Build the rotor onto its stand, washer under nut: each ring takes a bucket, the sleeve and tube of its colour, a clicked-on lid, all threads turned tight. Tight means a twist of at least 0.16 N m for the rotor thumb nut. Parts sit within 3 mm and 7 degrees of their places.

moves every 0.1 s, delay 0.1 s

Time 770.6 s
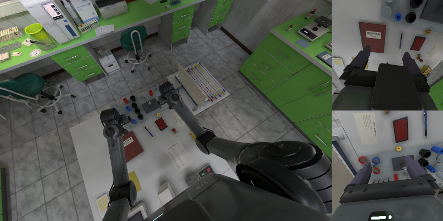C568 R499691339500600500413500451094e550645265 L430683297500600500587500549094e451644211

hold
B500500502
B500500508
B500500517
B500500526
B500500534
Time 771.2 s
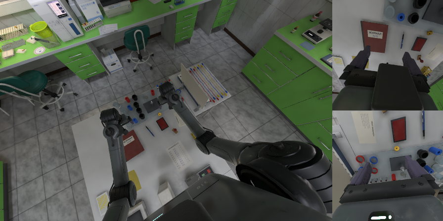C568 R497693338500600500414500449094e551647265 L429685294500600500586500551094e453647209

B500500542
B500501549
B500501555
B499500561
B499500566
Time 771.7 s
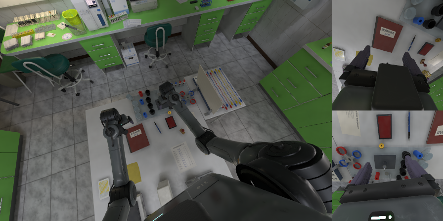C569 R496692334500600500417500445094e552647264 L430685287500600500583500555094e458646202

B500500571
B500501575
B500501578
B500501580
B500500581
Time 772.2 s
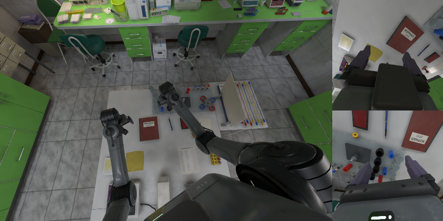C569 R495693337500600500415500447094e552647264 L427685291500600500585500553094e454646208

B499500581
B499500581
B500501580
B500501577
B500501573
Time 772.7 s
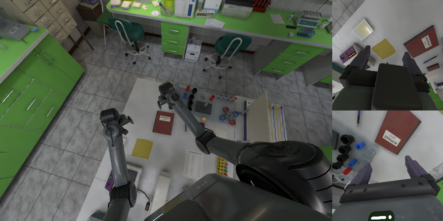C569 R493690336500600500415500447094e550644264 L426682290500600500585500553094e452643207

B500500569
B500500564
B499500559
B499500552
B500500545
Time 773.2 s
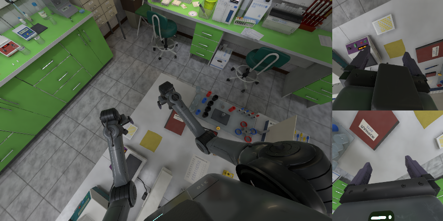C569 R493696336500600500415500448094e549650263 L425688291500600500585500552094e451650207

B500501538
B500501531
B500500522
B500500513
B500500506
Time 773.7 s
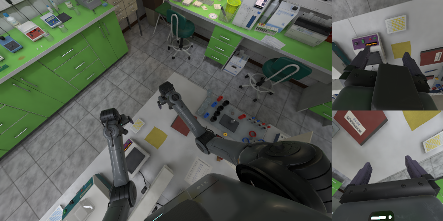C568 R502690341500600500414500449094e556644268 L434683296500600500586500551094e458644211

hold
hold
hold
R500499502502498499500 L499499501
R500498504504494499500 L498499502
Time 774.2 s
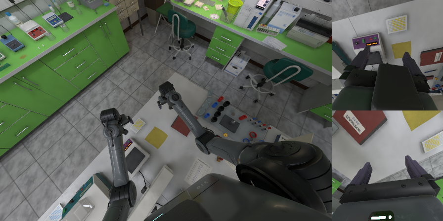C568 R503690341500600501415501448094e556644268 L434682297500600500586500551094e458644211

R500496508507489498500 L497497505
R499495511510483496500 L496496506501500501500
R498493514514477494500 L494494509
R498493514516472492500 L492493510500500502500
R501495513517470491500 L492491512
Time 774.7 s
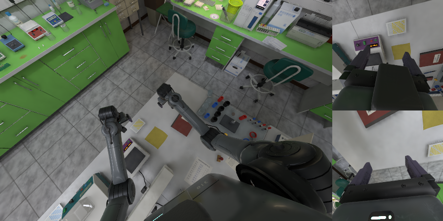C568 R502687347505597524440522423094e566644274 L431680301498600501586501551094e455642215

R504496511517470490500 L492491511501500501500
R508499507517470489500 L492492511501500501500
R513500505517470489500 L492492511501500502500
R520502504517471490500 L493491511
R527502502516471490500 L493491510501500501500
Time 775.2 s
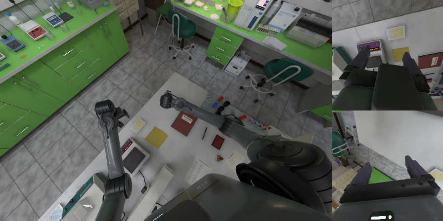C568 R506686351502584554490554416094e586637286 L427676306496600502586503551094e453640219

R538503500515471491500e559446534 L493491510501500501500
R547503499514471492500e558445522 L492491510
R556501498511472492500 L493491509500499502500
R561498499508474492500 L492490510
R563498500504476491500 L492489511501500502500
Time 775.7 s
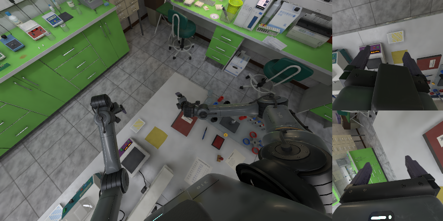C568 R535687351478569569545570444094e623603300 L422670312493600503585505552094e449635226

R563499499500478490500 L492489510
R563499499496480489500 L492490509501500501500
R564499500494483489500 L492489510501500501500
R566498499492487489500 L492489510501500502500
R566498498491490488500 L492489509
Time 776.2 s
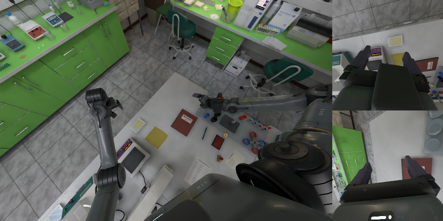C568 R570686350471579555574554461094e640575294 L418664318490599505585506552094e446631231

R566496497490492488500 L492489509500499501500
R566494495489494489500 L493488510501499501500
R566491492489496490500 L493488509501500502500
R566489490489498490500 L493489508
R564486487488500491500 L492487509501499502500
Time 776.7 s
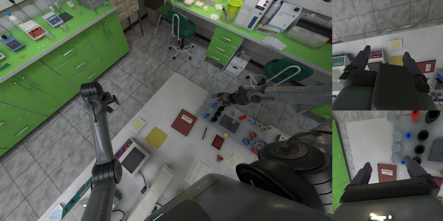C568 R603683347482591537587532462094e645560289 L414658322488599505585507552094e444628234

R563483485487502492500 L492487509
R562481481487503493500e503476486 L493488508
R559478478487505494500 L493488508501500501500
R554477476488506495500 L493488508501500502500
R548477474489507497500 L494488507
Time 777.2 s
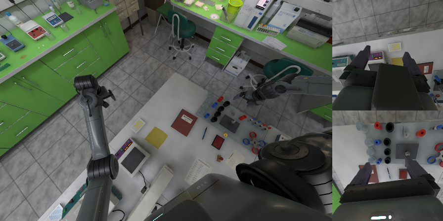C568 R640671336498599513586509451094e646542281 L410651327485599507584509553094e441622240

R537480476490507498500 L495490506
R529483480492506499500 L496493504500499501500
R518488486495504500500 L497494503
R512492491497503500500 L498497501
R505497495 L499499501
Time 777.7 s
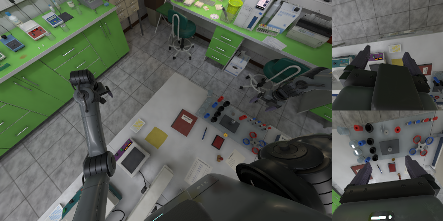C568 R654663327500600501581501442094e645536277 L408647329484599507584510554094e439619242

hold
R500500500499500500500
hold
hold
hold
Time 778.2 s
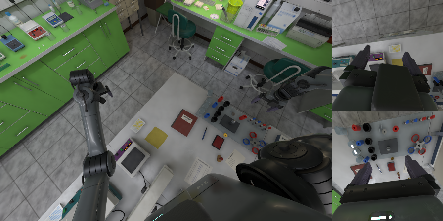C568 R654662326500600500581500441094e645535277 L408647330484598507584510554094e439619242

R500501500
R500504500e501505499 L500504500e500505499
R500510500e501510499 L500510500e500511499
R500515500e500515499 L500515499e500516499
R500519500e500519500 L500519500e500520499
R500524500e500523500 L500524500e500523499
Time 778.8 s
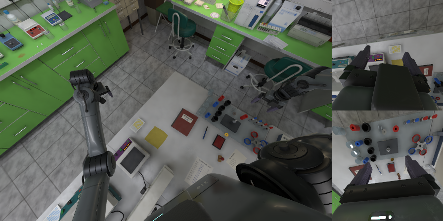C568 R649664324500600500581500441094e639535275 L402648327484598507583510554094e434619239

R500528500e501526502 L500528500e501524498
R500525500e501523501 L499525500e501522499
R499521500e500520500 L500521500e500521499
R500520500e500520499 L500519501e500521499
R500520500e500521499 L500520500e500522500
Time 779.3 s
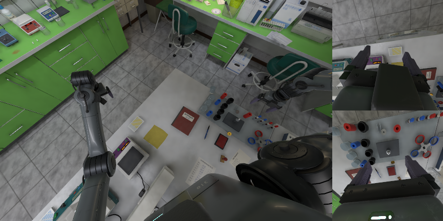C569 R652669323500600500582500442094e643541275 L405653323484598506583510555094e438624236

R500522500e500522500 L500522500e500523499
R500523501e500522500 L500523500e500523499
R500522500e500522500 L500522500e500522499
R500520500e500520499 L500520500e500521499
R500520500e500520499 L500520500e500521500
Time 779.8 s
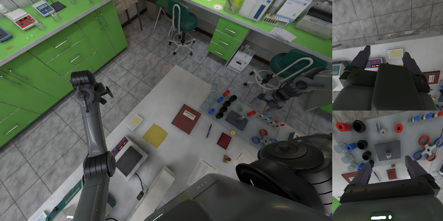C568 R653663324500600500580500440094e643534275 L406647332484598507585510552094e436617243

R500521500e500521500 L500521500e500522500
R500522500e500522500 L500522500e500522499
R500522500e500522500 L500522500e500522499
R500521500e500521500 L500521500e500522500
R500520500e500520499 L500520500e500522500
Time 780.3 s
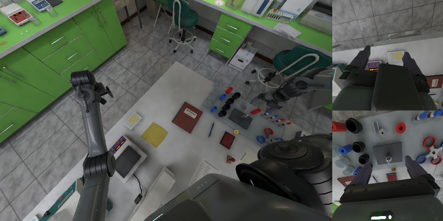C569 R648669323500600500581500441094e638541275 L401653327484598507584510554094e432624239

R500516500e500518498 L500516501e500520501
R500511500e500512498 L500510501e500515501
L500505500
hold
R500501500 L500501500
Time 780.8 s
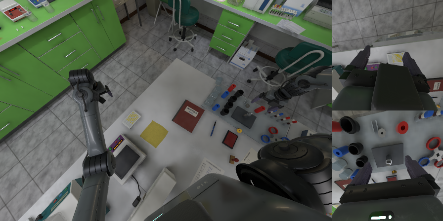C568 R652664322500600500581500441094e643537273 L406649327484598507584510554094e437621239

hold
hold
R501495500
R501490501
R503491503502496499500
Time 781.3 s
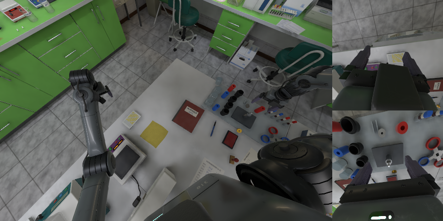C568 R653663322500600500581500441094e643537273 L406649327484598507584510554094e437621239

R506497504503490499500
R509505505506481499500
R510511507510472499460
R512518510512464498460
R514523512513460498460
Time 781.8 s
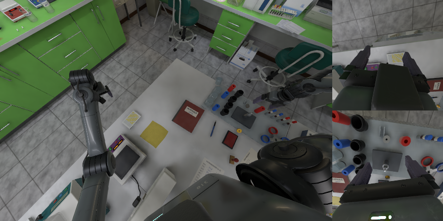C568 R657665325500599512596504472094e643535272 L406649327484599507584510554094e437621239

R512523511513462498460
R509521510512467498469
R506520508509476499500
R504521507506484500500
R502527509503492500500
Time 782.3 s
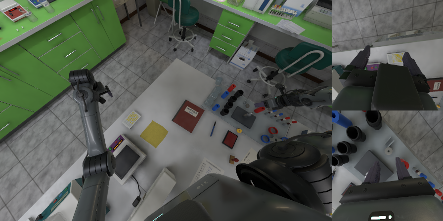C568 R662677331490595528595500532045e644544276 L406649327484599507584510554094e437621239

R501534511
R499534511
R498529509
R498520506
R499511503
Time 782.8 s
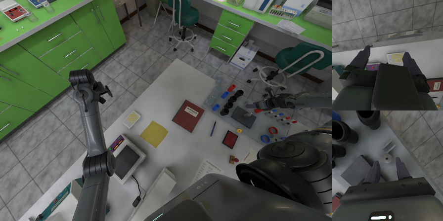C568 R662693336489595529593500536045e644561282 L406649327484598507584510554094e437621239

R500505502
hold
hold
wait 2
R498505501
R497510503500500500478
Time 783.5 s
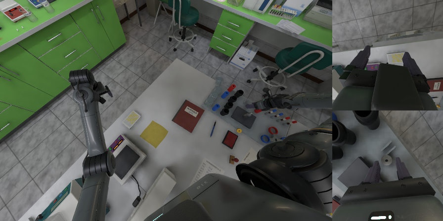C568 R662695337489595529593500536045e644564283 L406649327484598507584510554094e437621239

R497512503
R499509502
R499505501
hold
hold
